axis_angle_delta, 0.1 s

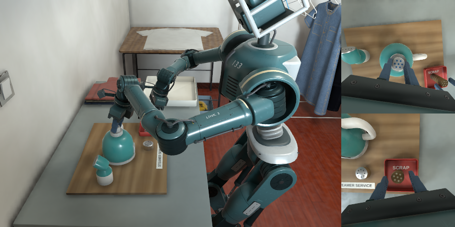R 442 -132 87, 33 8 -94, 24 -97 0, 55. L 559 55 156, 30 -12 -95, -31 -95 2, 30. Base. Camera 324 1004 794, 2 -86 -52, -100 -3 0

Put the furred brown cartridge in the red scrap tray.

right position: 0.0 0.0 0.0
left position: 0.0 0.1 -0.1; rotation: 1.00 -0.06 -0.01 0.5; gripper: 5.5
base: 0.0 0.0 0.0
